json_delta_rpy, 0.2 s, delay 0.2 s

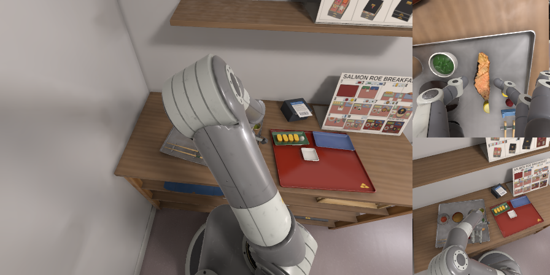R 466 94 40, 0 0 -100, -96 29 0, 55, tips 0 -40 176, 30 122 160, 0 38 178, -30 125 156. Base. Camera 11 171 766, 56 11 -82, 19 -98 0

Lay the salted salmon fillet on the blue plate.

{"arm": {"position": {"x": 0.3, "y": 0.1, "z": -2.1}}}
